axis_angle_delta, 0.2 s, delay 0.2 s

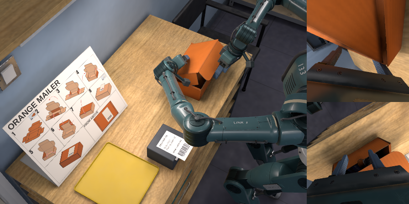R 393 -26 87, 23 21 -95, 18 95 26, 60. L 565 24 84, 10 -78 -62, 51 58 -64, 90. Base. Camera 160 909 1143, 30 -51 -81, -86 -51 0

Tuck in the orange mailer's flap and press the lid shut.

right position: -2.5 -0.1 1.7; rotation: -0.83 0.55 0.13 2.7
left position: 0.0 0.0 0.0; rotation: 0.97 -0.21 0.11 1.1
base: 0.0 0.0 0.0
